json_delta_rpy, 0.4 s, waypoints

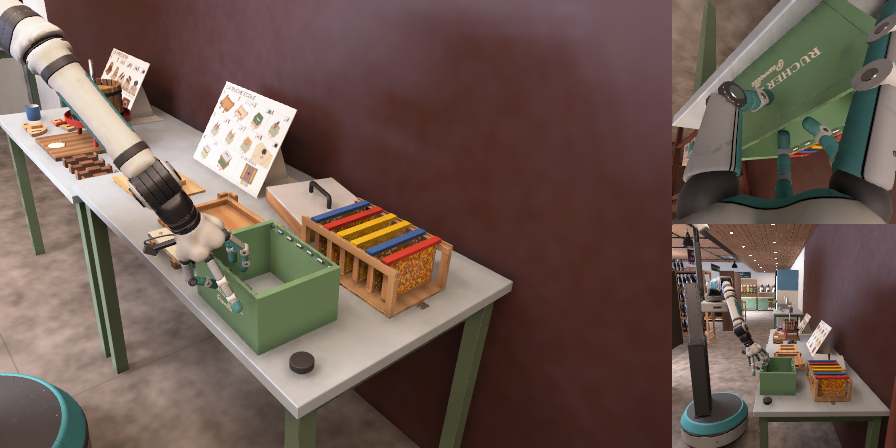R 343 -681 126, 48 -15 -87, 83 -25 50, 50, tips 0 -33 147, 113 -36 129, 19 27 146, -20 27 147, -113 -37 129. Base. Camera -312 -1349 718, 75 48 -46, 56 -83 6

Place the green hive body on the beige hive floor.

{"arm": {"position": {"x": -0.8, "y": -0.4, "z": -34.9}, "rotation": {"roll": -0.2, "pitch": 0.0, "yaw": -0.1}, "thumb": {"thumb_x": 0.0, "thumb_y": -0.1, "thumb_z": 0.0}, "index": {"index_x": -0.1, "index_y": 0.2, "index_z": 0.4}, "middle": {"middle_x": 0.0, "middle_y": -0.2, "middle_z": -0.2}, "ring": {"ring_x": 0.0, "ring_y": 0.1, "ring_z": -0.1}, "little": {"little_x": 0.0, "little_y": -0.1, "little_z": -0.1}}, "base": {"forward": -0.1, "left": 0.1, "turn_left": 0.0}}
